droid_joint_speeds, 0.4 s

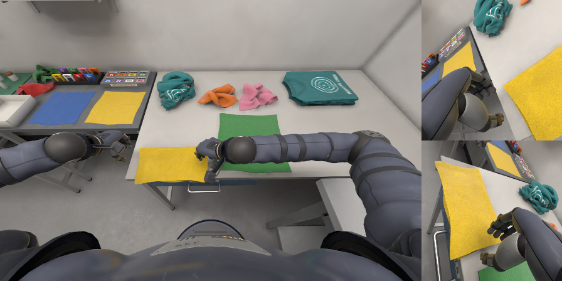R joints 61 33 -90 127 32 -65 51, 382 15 898, 2 3 -100, 66 75 4, 35, tips 15 23 124, 21 73 125, 4 73 125, -12 74 122, -27 76 109. L joints 45 86 -68 135 37 -56 65, 409 320 925, -1 0 -100, -100 0 1, 40, tips 15 -19 125, 21 -74 125, 4 -75 125, -12 -75 122, -28 -77 109. Torso joints 727. Base. Head 0 56. Camera 121 0 1426, 56 0 -83, 0 -100 0

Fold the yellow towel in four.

[0.22, 0.14, -0.15, -0.25, 0.60, 0.75, -0.95, 0.64, 0.000, -0.008, 0.000, 0.000, -0.002, 0.000, 0.000, -0.002, 0.001, 0.000, -0.005, 0.000, 0.000, -0.003, 0.000, 0.17, -0.06, 0.17, -0.37, 0.47, 0.06, -0.48, 0.64, 0.001, -0.013, -0.002, 0.000, 0.008, 0.000, 0.000, 0.003, 0.000, 0.000, 0.003, 0.000, 0.000, 0.003, 0.000, 0.000, 0.000, 0.000, 0.000, 0.00, 0.00]
